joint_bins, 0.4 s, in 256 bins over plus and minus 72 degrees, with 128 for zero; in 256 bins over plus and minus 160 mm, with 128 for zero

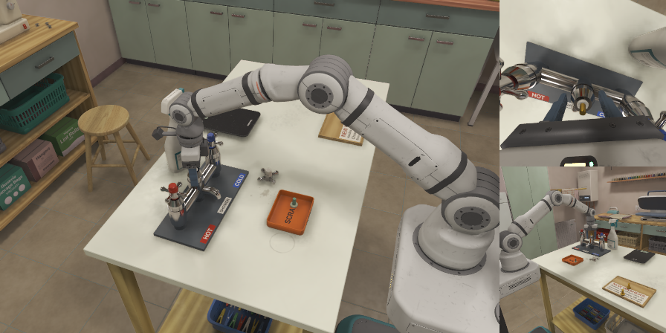R joints 1 53 65 0 61 155, 750 -15 113, 1 0 -100, 40 -92 0, 60. Torso joints 580. Base. Camera 279 728 900, 28 -70 -66, -93 -36 -1

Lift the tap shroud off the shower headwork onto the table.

128 128 128 128 128 128 90 128 128 128 128
